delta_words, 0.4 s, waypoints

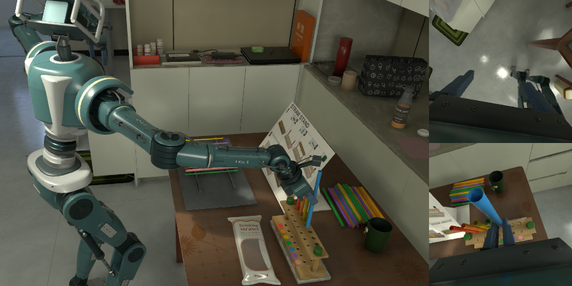R 331 765 951, 63 77 13, 21 0 -98, 10. L -517 670 1821, 0 100 0, 66 0 -75, 110. Base. Camera 1766, 2 52 85, 100 -4 0

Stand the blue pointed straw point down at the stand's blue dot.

R right 14 down 5 away 4 tipaway 0 close 2 L right 0 B500500500
